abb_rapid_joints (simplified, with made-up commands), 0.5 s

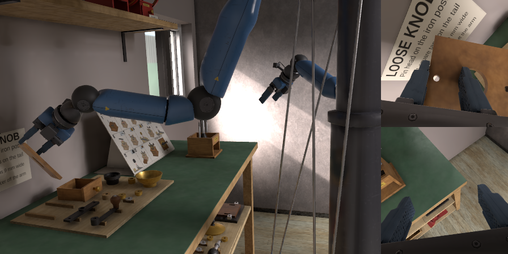R joints 0 10 106 18 -74 156, 623 -149 1041, 64 30 -71, 42 -91 0, 94. L joints 81 16 86 20 -50 83, 235 829 1018, 38 73 -57, 1 -62 -79, 44. Torso joints 785. Base. Camera -799 655 1219, 94 -27 -18, -29 -96 -6
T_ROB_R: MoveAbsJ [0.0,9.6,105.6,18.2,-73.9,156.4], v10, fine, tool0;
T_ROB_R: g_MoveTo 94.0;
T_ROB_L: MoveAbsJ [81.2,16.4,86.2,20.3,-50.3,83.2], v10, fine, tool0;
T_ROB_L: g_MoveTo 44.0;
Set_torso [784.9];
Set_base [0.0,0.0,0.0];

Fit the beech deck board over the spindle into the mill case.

T_ROB_R: MoveAbsJ [0.0,9.6,105.6,18.3,-73.9,156.4], v10, fine, tool0;
T_ROB_L: MoveAbsJ [77.7,11.6,96.8,16.4,-53.8,67.8], v150, fine, tool0;
T_ROB_L: g_MoveTo 35.1;
